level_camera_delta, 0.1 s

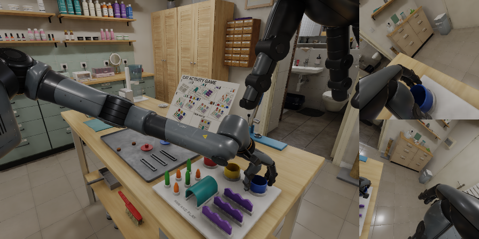R 133 55 202, 0 100 -1, 99 0 12, 96, tips 17 -13 122, 29 106 123, 6 107 125, -18 107 121. L 241 417 482, 0 100 -2, -93 -1 -37, 65, tips 17 -6 124, 27 -87 125, 6 -89 125, -13 -40 63. Camera 1319, -1 38 93, 100 1 0

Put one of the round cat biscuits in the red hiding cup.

R500500500500500500500 L501489500500500500498t500500500i500501500m500503500r500500502
